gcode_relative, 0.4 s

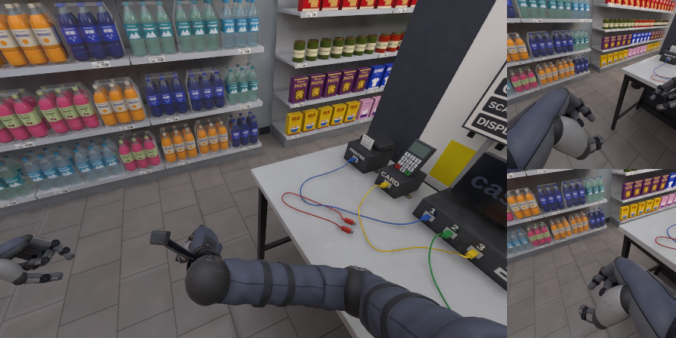R 459 88 123, 30 57 -76, 86 -51 -4, 16, tips 15 25 124, 15 69 125, 6 43 74, -10 40 66, -21 39 60. L 440 331 179, -3 -65 -76, -98 17 -11, 13, tips 14 -27 124, 15 -67 125, 7 -44 74, -10 -40 66, -21 -39 59. Base. Head -12 40. Camera 130 -18 632, 75 -16 -64, -21 -98 0

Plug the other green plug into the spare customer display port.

T1 G91 G1 X0.0 Y0.0 Z0.0 A0.0 B0.0 C0.0 S15.8
T2 G91 G1 X0.0 Y0.0 Z0.0 A0.0 B0.0 C0.0 S13.3
M100 (base) -6.6 0.0 -0.9
